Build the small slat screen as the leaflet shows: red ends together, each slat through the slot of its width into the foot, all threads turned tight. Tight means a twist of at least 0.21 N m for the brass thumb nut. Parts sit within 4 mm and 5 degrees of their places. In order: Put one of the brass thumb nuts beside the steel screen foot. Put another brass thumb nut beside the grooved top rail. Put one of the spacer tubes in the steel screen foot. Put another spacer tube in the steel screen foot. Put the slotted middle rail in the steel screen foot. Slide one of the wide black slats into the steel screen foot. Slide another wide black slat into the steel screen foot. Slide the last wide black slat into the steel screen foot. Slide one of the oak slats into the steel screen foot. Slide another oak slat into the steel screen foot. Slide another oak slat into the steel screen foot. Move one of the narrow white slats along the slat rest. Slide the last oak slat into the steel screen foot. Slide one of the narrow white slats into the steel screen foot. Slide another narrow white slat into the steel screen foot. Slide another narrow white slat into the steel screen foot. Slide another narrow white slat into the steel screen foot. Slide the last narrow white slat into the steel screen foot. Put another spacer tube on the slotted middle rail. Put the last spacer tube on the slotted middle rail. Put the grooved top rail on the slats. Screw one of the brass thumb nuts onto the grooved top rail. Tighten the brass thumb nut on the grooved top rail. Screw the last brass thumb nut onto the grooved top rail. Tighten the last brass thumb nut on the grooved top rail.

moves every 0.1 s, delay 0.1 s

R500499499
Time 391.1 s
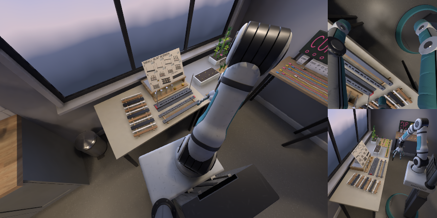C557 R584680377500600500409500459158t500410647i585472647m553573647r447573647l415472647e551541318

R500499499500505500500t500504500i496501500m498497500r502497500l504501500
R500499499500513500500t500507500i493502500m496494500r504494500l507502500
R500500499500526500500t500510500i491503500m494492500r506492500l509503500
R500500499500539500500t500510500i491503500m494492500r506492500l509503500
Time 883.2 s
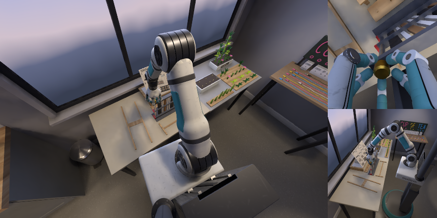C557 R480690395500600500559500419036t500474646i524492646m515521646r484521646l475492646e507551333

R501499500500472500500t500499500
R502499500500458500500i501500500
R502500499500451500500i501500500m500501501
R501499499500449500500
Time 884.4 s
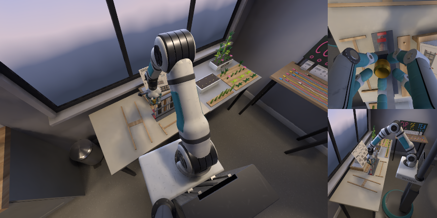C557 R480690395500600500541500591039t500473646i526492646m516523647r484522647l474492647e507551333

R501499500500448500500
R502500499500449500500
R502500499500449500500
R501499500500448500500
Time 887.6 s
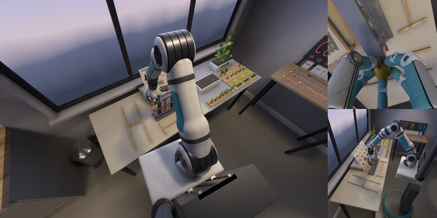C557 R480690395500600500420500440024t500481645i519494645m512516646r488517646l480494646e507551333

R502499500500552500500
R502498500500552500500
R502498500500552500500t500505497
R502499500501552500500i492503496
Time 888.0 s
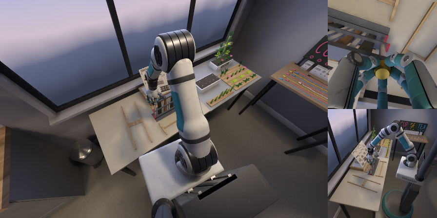C557 R480690395500600500401500515024t500481645i519494645m512516646r488517646l480493646e507551333

R502498500501552500500
R502498500500551500500
R502498501500551500500
R502498501500552500500
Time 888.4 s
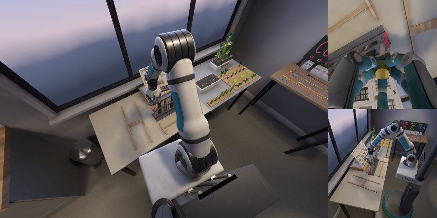C557 R480690395500600500441500581024t500480645i519494645m512515646r488516645l481493646e507551333

R502498500500552501500
R502498500500552500500
R502498500500552500500m490493495r504492496
R502498500501552500500
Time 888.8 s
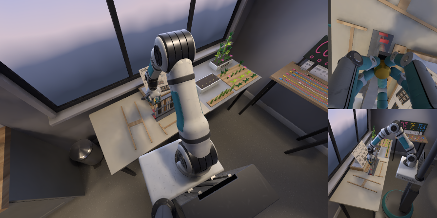C557 R480690395500600500507500600024t500480645i519494645m512515646r488516645l481493646e507551333

R502498500501552500500
R502498500500552500500
R502498500500552500500
R502498500500552500500
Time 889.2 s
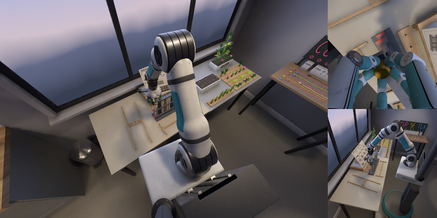C557 R480690395500600500582500557023t500480645i519494645m511515646r488515646l480492646e507551333

R502498499500552500500
R502498499500552500500
R502498500500552500500
R502498500500552500500
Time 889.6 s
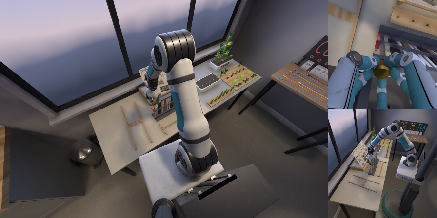C557 R480690395500600500598500481023t500480645i519494645m511515646r487515646l480492646e507551333

R502498499501551500500t500505498i493503496m492494495r505494496l510505495
R501498500501542500500t500502499i497501498m497497498r503497498l505502498
R501499500500528500500t500499500i500499500m501500500r501500500l500499500
R501499500500515500500i501500500r499500500l500499500
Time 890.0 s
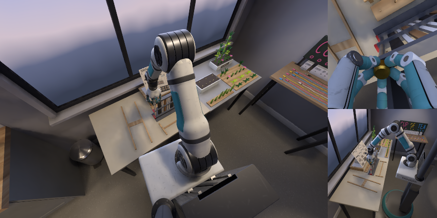C557 R480690395500600500564500423025t500480645i519494645m512516646r487516646l479493646e507551333

Rt500499500i501500500m500501500r499500500l499499500
R501499499500501500500t500499500i501500500
Rt500498500i502499500m500502499r499501499l498499499
Rt500497500i503499500m502503499r498502499l497499499
Rl497499500
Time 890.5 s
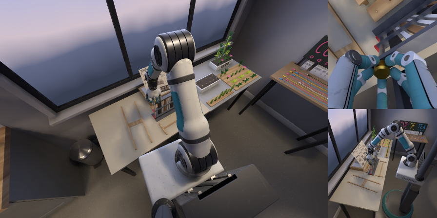C557 R480690395500600500557500418028t500478645i520493645m513517646r486518646l478491647e507551333

Ri502499500m502503500r498502500
R502499500500493500500t500498501i503499501m502503501r499502501l498500501
R502499500500484500500t500498501r499502501l499501500
R501499499500470501500t500498501r500502501l499501500
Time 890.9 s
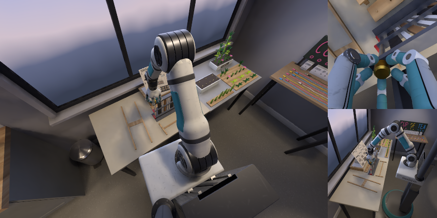C557 R480690395500600500558500418034t500475645i523492645m515520646r484520646l475491646e507551333

R501499499500457501500
R501499499500450500500t500499500i501500500
R501499499500448500500
R501499499500449500500
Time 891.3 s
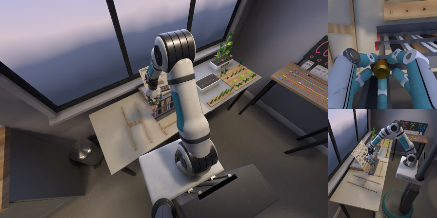C557 R480690395500600500591500458037t500473647i525492646m516522646r484522647l474491646e507551333

R502499500500449500500
R501499500500448500500
R501500499500448501500
R501500499500448501500
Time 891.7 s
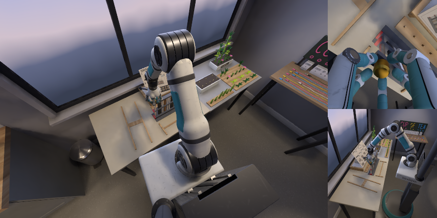C557 R480690395500600500593500536038t500473646i526492646m516522646r484522647l474492646e507551333

R502499500500449500500
R502499500500449500500
R501499499500448500500
R501499499500448500500
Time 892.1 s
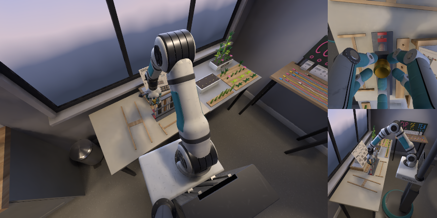C557 R480690395500600500540500592038t500473646i526492646m516522646r484522647l474492646e507551333

R501499499500448500500
R501499499500449500500
R501499500500449500500
R501499500500448500500
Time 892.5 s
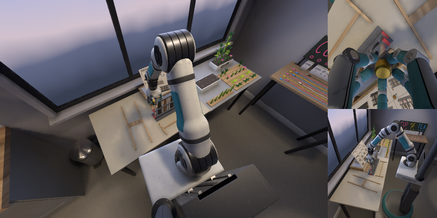C557 R480690395500600500453500588038t500473646i526492646m516522646r484522647l474492646e507551333

R501499499500448500500
R501499499500448500500
R501499499500448500500
R501499499500449500500
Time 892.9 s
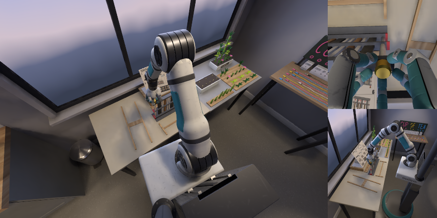C557 R480690395500600500404500528038t500473646i526492646m516522646r484522647l474492646e507551333

R502499499500449500500
R502499500500448500500
R501499500500448501500
R501499499500449501500
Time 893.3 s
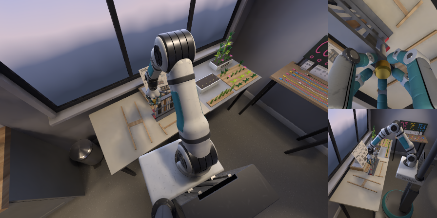C557 R480690395500600500413500451038t500473646i526492646m516522646r484522647l474492646e507551333

R501499499500449500500
R501499500500448500500
R501500500500449500500t500501500r501499500l501500500
R502500499500460500500t500504500i497501500m498497500r503496500l504501500
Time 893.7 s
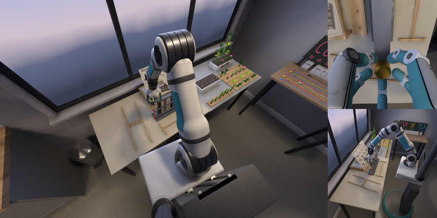C557 R480690395500600500474500404038t500473646i526492646m516522646r484522647l474492646e507551333

R501499499501473500500t500504500i496501500
R501498499501486500500t500505500m497496500r503496500l504502500
R501499499500495500500t500504500i496501500m497496500r501499499l504502500
Rt500504500i496501500r500500499l504502500
